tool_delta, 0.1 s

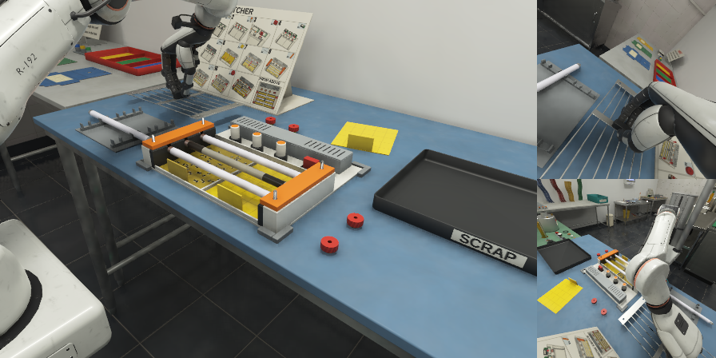R -250 316 1052, -4 100 1, -77 -3 64, 11, tips 22 50 175, 34 82 177, 10 81 178, -15 61 80, -31 59 72. Base. Camera 380, 1 50 86, 100 -1 0

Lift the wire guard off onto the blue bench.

R498498522500498500489t500515495i499492497m499489495r500500500l501500500 B500500500
